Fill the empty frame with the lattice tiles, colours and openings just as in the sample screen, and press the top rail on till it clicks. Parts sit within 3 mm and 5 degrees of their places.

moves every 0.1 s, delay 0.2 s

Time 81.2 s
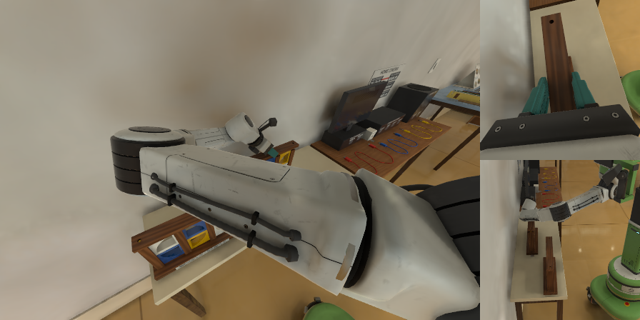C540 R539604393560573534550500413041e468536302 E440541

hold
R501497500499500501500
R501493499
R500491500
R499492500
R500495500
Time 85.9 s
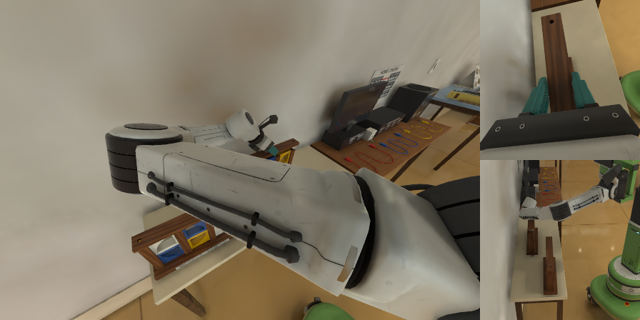C540 R539601393559573535551500414041e468535301 E440541

R497502498
R499503499
R500505500
R500505500
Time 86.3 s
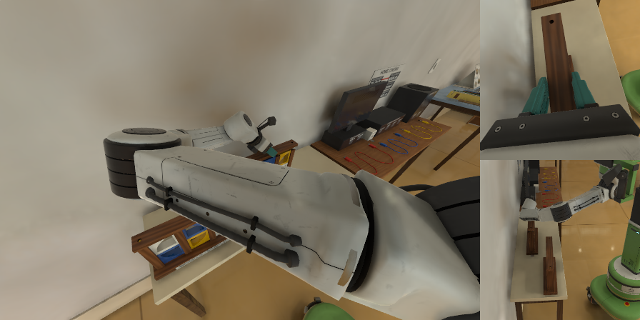C540 R537603392559573535551500414041e468536300 E440541

R500505500
R500504499
R500505500
R500504500
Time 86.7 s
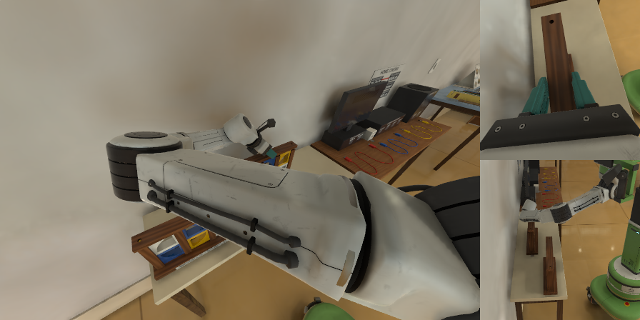C540 R537605392559573535551500414041e468538300 E440541

R500504500
R500504500
R500505499
hold
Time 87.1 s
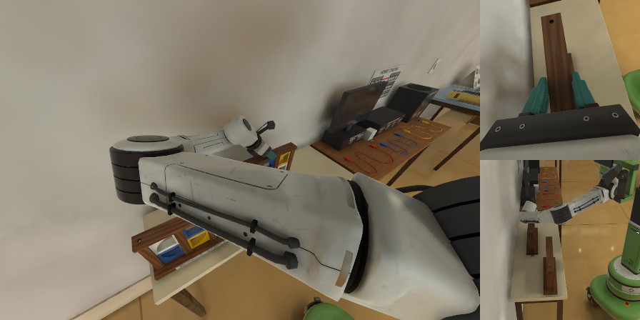C540 R537606392559573535551500414041e468539300 E440541

R500500500500500500500
hold
R500500500
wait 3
R500503499
R500505499
R500507499
R500509499
R500510499499500501500
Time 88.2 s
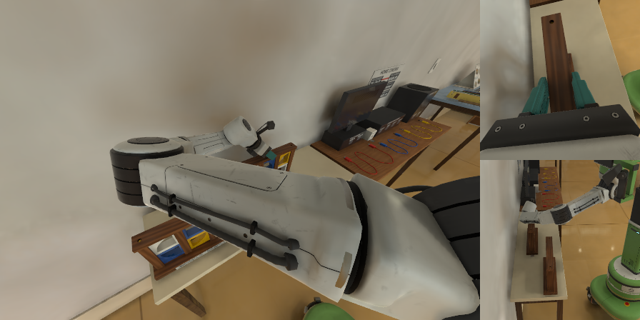C540 R537606392559572535551500414041e468540300 E440541

R500511499
hold
hold
R499506499
